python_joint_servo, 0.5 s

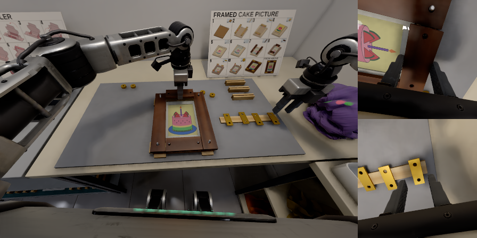R joints 103 71 -109 101 -87 83 -156, 424 -374 74, 0 0 -100, 9 -100 0, 38. L joints 86 8 -88 66 -94 90 -27, 516 13 67, 0 0 -100, 100 9 0, 47. Torso joints 343. Base. Head 2 53. Camera 114 3 408, 60 2 -80, 4 -100 0
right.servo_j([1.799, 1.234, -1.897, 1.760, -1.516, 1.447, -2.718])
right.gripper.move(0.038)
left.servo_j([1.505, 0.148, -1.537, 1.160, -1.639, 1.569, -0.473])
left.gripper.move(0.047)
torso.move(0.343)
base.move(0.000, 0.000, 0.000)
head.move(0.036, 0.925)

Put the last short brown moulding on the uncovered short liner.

left.servo_j([1.474, 0.140, -1.555, 1.142, -1.659, 1.539, -0.473])
left.gripper.move(0.037)
head.move(0.035, 0.923)
